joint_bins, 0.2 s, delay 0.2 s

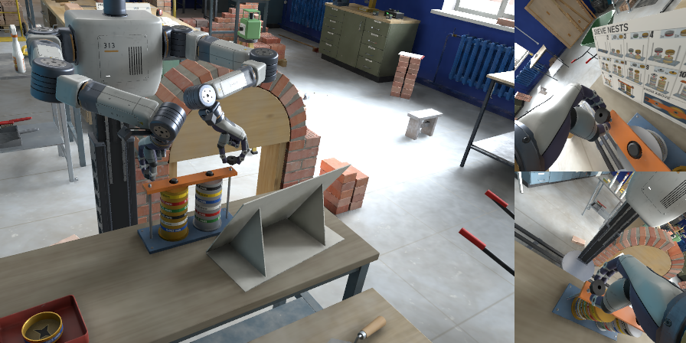R joints 91 9 -101 55 124 -107 -131, 540 -58 243, 0 0 -100, -100 1 0, 26, tips 15 25 124, 24 66 125, 6 66 126, -10 42 56, -22 42 51. L joints 88 34 -96 103 63 -112 138, 541 203 236, 0 0 -100, -31 -95 0, 26, tips 15 -26 124, 23 -67 125, 6 -67 125, -10 -43 56, -22 -42 51. Torso joints 840. Base. Camera 1554 -395 856, -72 50 -49, 52 85 10

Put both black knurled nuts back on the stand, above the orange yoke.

128 127 128 128 127 128 129 29 128 128 128 128 128 128 128 128 128 128 128 128 128 128 128 128 129 128 128 128 129 128 31 128 128 128 128 128 128 128 128 128 128 128 128 128 128 128 128 128 128 128
